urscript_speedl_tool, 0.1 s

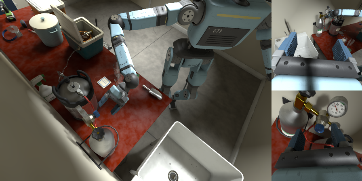R -68 615 255, -63 46 -63, -72 -64 25, 69. L 748 402 373, -93 7 -36, -35 12 93, 94. Camera 1075, 10 86 50, 99 -12 0

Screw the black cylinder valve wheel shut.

speedl(in_tool([0.106, 0.022, -0.025, 0.35, -0.12, 0.56]), a=5) # right
rq_move(69) # right
speedl(in_tool([0.000, 0.000, 0.000, 0.00, 0.00, 0.00]), a=5) # left
rq_move(0) # left
